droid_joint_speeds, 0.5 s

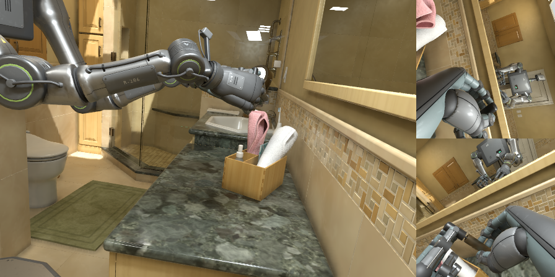R joints 45 -6 67 32 -46 42, 844 87 384, 16 88 -44, 98 -18 -1, 12, tips 18 40 148, 29 70 149, 8 70 149, -12 51 66, -26 50 60. L joints 28 -3 89 -9 -28 120, 844 129 448, 75 -62 20, -65 -69 32, 14, tips 18 -39 147, 28 -71 149, 7 -71 149, -12 -51 67, -26 -49 61. Torso joints 847. Camera 831 -727 453, -11 97 -23, 99 13 10

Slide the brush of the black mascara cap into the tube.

[0.00, 0.00, 0.00, 0.00, 0.00, 0.00, 1.00, 0.000, 0.000, 0.000, 0.000, 0.000, 0.000, 0.000, 0.000, 0.000, 0.000, 0.000, 0.000, 0.000, 0.000, 0.000, 0.00, 0.04, -0.03, 0.20, 0.07, -0.15, 1.00, 0.000, 0.000, 0.000, 0.000, 0.000, 0.000, 0.000, 0.000, 0.000, 0.000, 0.000, 0.000, 0.000, 0.000, 0.000, 0.000]
